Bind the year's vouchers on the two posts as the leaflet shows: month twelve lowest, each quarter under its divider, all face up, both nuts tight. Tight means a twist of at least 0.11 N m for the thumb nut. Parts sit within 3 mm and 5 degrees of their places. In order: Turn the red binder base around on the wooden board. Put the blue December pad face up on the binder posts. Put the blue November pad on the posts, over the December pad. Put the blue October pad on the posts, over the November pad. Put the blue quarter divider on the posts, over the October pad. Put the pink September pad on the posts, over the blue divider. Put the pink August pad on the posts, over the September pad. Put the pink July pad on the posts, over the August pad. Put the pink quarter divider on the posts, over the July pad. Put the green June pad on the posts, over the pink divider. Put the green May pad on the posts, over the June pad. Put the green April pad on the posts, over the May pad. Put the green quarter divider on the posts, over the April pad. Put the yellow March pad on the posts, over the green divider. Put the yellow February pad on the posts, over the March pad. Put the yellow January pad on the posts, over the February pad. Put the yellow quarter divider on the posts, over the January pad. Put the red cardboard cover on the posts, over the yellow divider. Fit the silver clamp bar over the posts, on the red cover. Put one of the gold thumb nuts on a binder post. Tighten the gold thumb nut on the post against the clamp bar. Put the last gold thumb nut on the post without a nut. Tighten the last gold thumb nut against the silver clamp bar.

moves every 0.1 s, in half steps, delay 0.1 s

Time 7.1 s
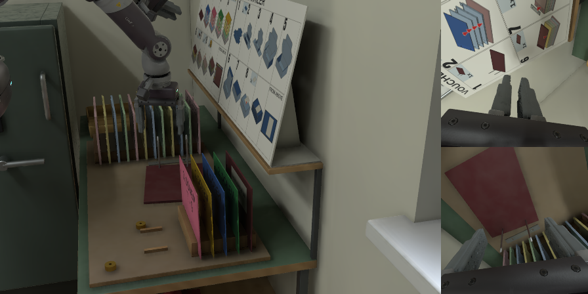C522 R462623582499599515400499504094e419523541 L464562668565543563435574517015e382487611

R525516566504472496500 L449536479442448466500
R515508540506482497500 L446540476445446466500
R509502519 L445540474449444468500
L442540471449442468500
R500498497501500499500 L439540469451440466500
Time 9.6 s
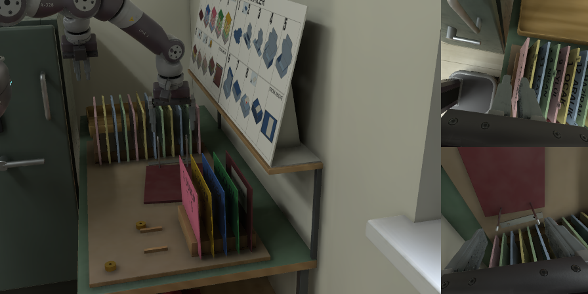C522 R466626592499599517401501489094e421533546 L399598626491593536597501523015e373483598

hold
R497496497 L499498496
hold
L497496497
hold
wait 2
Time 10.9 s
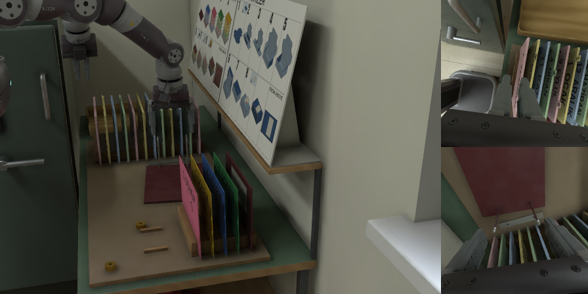C522 R466631595499599517400500490094e421538548 L399598626491593536597501523015e373483598

R498530504
R497528503
R498522504
R499516501
hold
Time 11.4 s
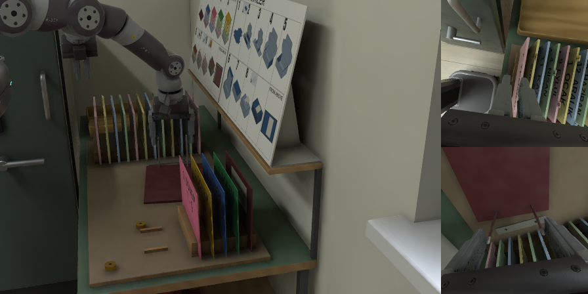C522 R465638596499599517400500490094e421545549 L399598626491593536597501523015e373483598

R499500499
hold
hold
R499498499500500500460
R499498499500500500460
R499498499500500500460
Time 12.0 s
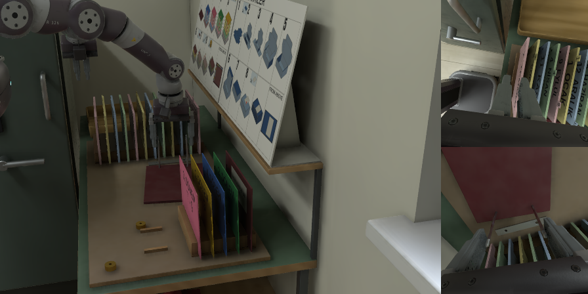C522 R465639596499599517400500490084e421545549 L399598626491593536597501523015e373483598

R499498499500500500490
R499498499500500500490
R497498497500500500490
hold
hold
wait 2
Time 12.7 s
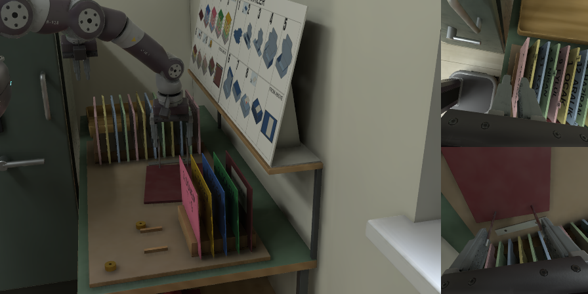C522 R465639596499599517400500490085e421545549 L399598626491593536597501523015e373483598

R502498496500506500500
R505498493501510501500
R509498489501520501500
R514498485500528500500
R516498482500532500500
R518498481500532500500
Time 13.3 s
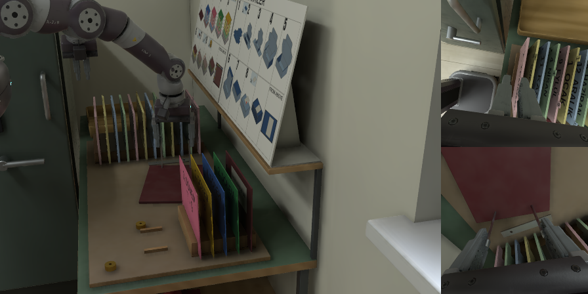C522 R468639594501598517400500506085e422545547 L399598626491593536597501523015e373483598

R518498481500532500500
R517498480500532500500
R515498481500532500500
R514498479500534500500
R515498478500532500500
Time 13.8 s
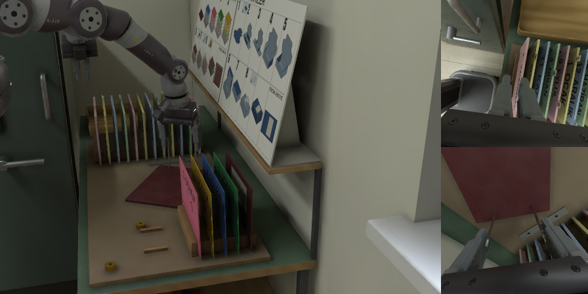C522 R473639590506598516407500536085e423544545 L399598626491593536597501523015e373483598

R515498478500532500500
R514498479500532500500
R511496479500532500500
R510496481500532500500
R510496481500530500500
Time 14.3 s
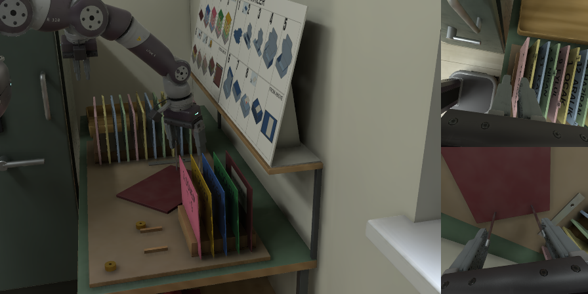C522 R478639584511599513423500564085e425542543 L399598626491593536597501523015e373483598

R506496486500522500500
R503496492500514500500
hold
hold
hold
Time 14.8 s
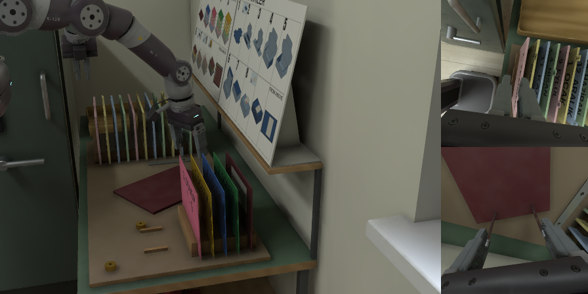C522 R479639582512599512431500572085e425542543 L399598626491593536597501523015e373483598

R497496497500506500500
R500496494501512499500
R502496490501520499500
R504496486500526500500
R504496483500530500500
